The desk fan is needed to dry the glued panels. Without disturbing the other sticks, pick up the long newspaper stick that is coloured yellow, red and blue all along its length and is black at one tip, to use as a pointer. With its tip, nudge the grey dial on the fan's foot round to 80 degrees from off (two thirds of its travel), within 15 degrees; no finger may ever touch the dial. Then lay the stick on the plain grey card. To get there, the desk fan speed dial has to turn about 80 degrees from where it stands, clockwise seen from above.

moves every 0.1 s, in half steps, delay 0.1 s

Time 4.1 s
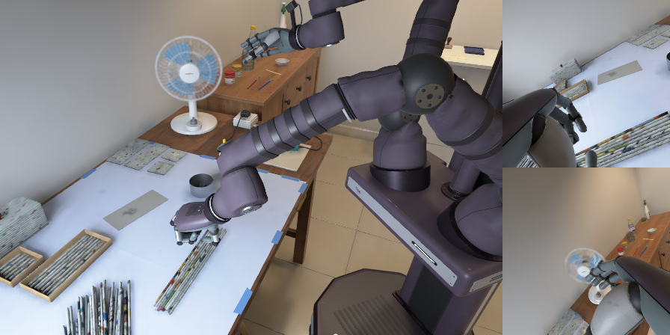C534 R497573509412547499498498600114t515476637i521609641m504609641r487610636l472611618e629525511 L466657407496599510595507469015t515480622i516436622m507465580r491468570l478468563e567557399

L449576574483510494500
L458574562488506497500
L468564546
L476554531
L485536519500500500500
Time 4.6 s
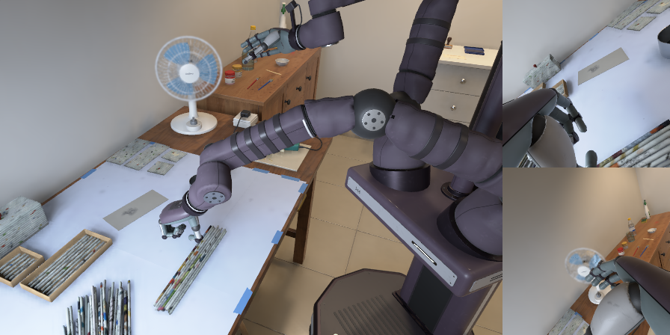C534 R497573509412547499498498600114t515476637i521609641m504609641r487610636l472611618e629525511 L456673421500600500593500463015t515480622i516436622m507465580r491468570l478468563e560579412

L494520509
hold
hold
hold
hold
hold
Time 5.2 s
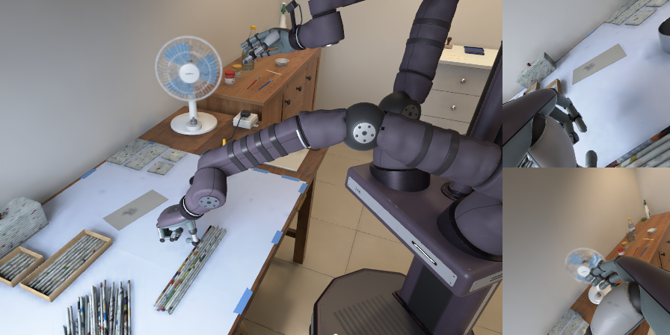C534 R497573509412547499498498600114t515476637i521609641m504609641r487610636l472611618e629525511 L454677423500600500593500463015t515480622i516436622m507465580r491468570l478468563e559582412

L502496499
L505494497
hold
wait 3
L502502499
L506506500
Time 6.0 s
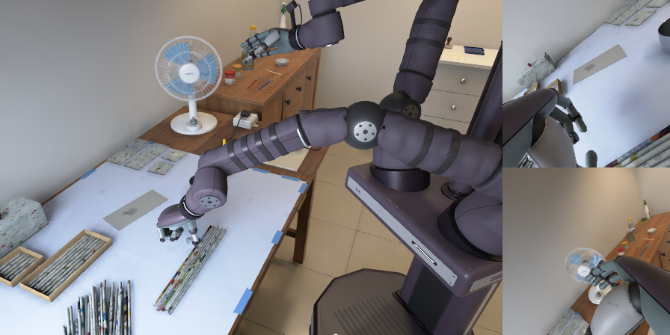C534 R497573509412547499498498600114t515476637i521609641m504609641r487610636l472611618e629525511 L454676423500600500593500463015t515480622i516436622m507465580r491468570l478468563e559581412

L508508500
L510510502e502504509
L510508502
L510510502500500502500
L506510500
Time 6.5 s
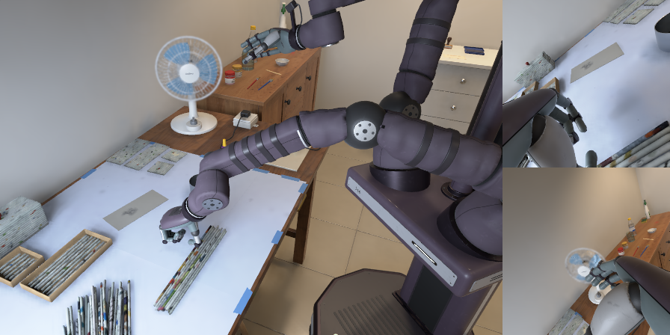C534 R497573509412547499498498600114t515476637i521609641m504609641r487610636l472611618e629525511 L456679423500600500593500463015t515480622i516436622m507465580r491468570l478468563e559581413

L504510499
L502512499
L502512499
L502512499
L502510499
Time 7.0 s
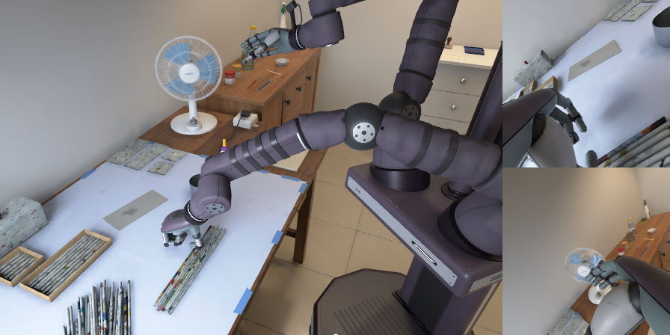C534 R497573509412547499498498600114t515476637i521609641m504609641r487610636l472611618e629525511 L456682423500600500593500463015t515480622i516436622m507465580r491468570l478468563e559583413

L502510500
L502510500
L502512500
L502512499
L502498499
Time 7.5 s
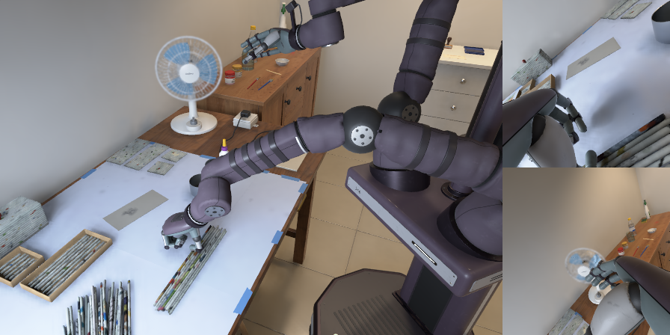C534 R497572509412547499498498600114t515476637i521609641m504609641r487610636l472611618e629525511 L456684424499600500593500463014t515480621i516436622m507465580r491468570l478468563e558584413

hold
hold
Lt500501500
hold
hold
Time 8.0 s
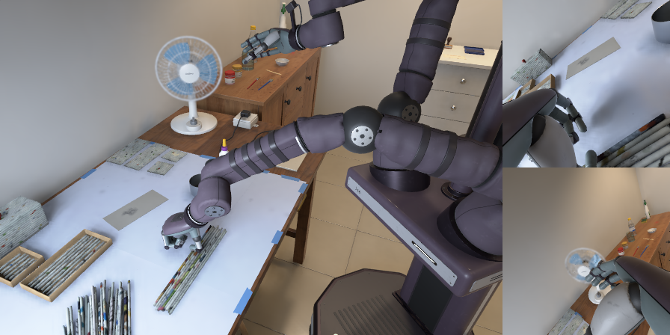C534 R497573509412547499498498600114t515476637i521609641m504609641r487610636l472611618e629525511 L456684423500600500593500463015t515480621i516436622m507465580r491468570l478468563e558584413

Lt500501501
hold
L498498501501502502500
L493500502503502505500
L488500505504500507500
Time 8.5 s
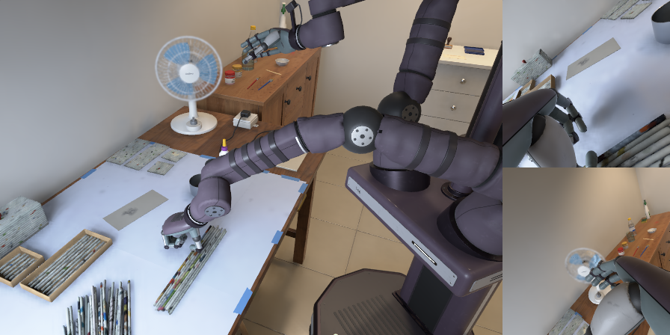C534 R497573509412547499498498600114t515476637i521609641m504609641r487610636l472611618e629525511 L455683424499600500593501462015t515481622i516436622m507465580r491468570l478468563e558584412

L486500505504500509500
L482500506504500509500
L480500507505500512500
L477498509505500512500
L477498509505500514500
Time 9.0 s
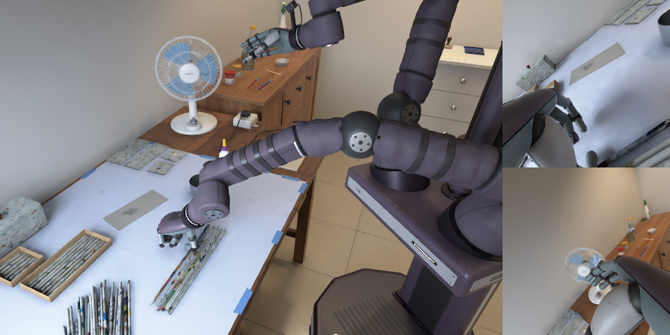C534 R497573509412547499498498600114t515476637i521609641m504609641r487610636l472611618e629525511 L451683426492600503592509463015t516481622i516436622m507465580r491468570l478468563e557587411

L475500508503500511500
L475500508
L475500510t500500499
L477500511501500502500
L477500511
